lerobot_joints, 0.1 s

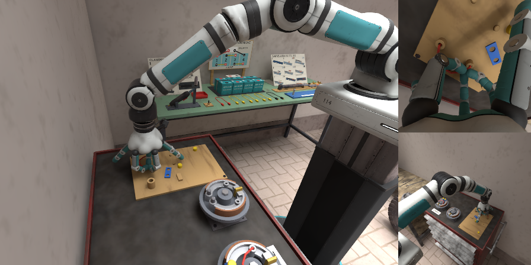R joints 17 67 60 0 53 -89, 717 -205 16, 0 0 -100, 31 95 0, 2, tips 0 -8 132, 108 -35 133, 6 7 133, -6 7 133, -108 -35 134. Torso joints 881. Base. Camera 811 324 476, -39 -76 -52, -90 43 5
{"j1.pos": 17.4, "j2.pos": 66.9, "j3.pos": 60.3, "j4.pos": 0.2, "j5.pos": 52.5, "j6.pos": -89.4, "grip.pos": 1, "thumb_x.pos": 0.0, "thumb_y.pos": -7.6, "thumb_z.pos": 131.8, "index_x.pos": 108.1, "index_y.pos": -35.2, "index_z.pos": 133.5, "middle_x.pos": 6.4, "middle_y.pos": 7.3, "middle_z.pos": 132.5, "ring_x.pos": -6.1, "ring_y.pos": 6.6, "ring_z.pos": 132.8, "little_x.pos": -108.1, "little_y.pos": -35.0, "little_z.pos": 133.5, "t1.pos": 881.0, "forward.pos": 0.0, "left.pos": 0.0, "turn_left.pos": 0.0}

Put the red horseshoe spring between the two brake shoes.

{"j1.pos": 17.5, "j2.pos": 66.5, "j3.pos": 60.6, "j4.pos": 0.2, "j5.pos": 52.7, "j6.pos": -89.5, "grip.pos": 0, "thumb_x.pos": 0.0, "thumb_y.pos": -2.2, "thumb_z.pos": 127.3, "index_x.pos": 102.3, "index_y.pos": -33.3, "index_z.pos": 138.3, "middle_x.pos": 2.1, "middle_y.pos": 3.0, "middle_z.pos": 128.1, "ring_x.pos": -1.6, "ring_y.pos": 2.1, "ring_z.pos": 127.7, "little_x.pos": -102.3, "little_y.pos": -33.1, "little_z.pos": 138.4, "t1.pos": 881.1, "forward.pos": 0.1, "left.pos": -0.1, "turn_left.pos": 0.0}
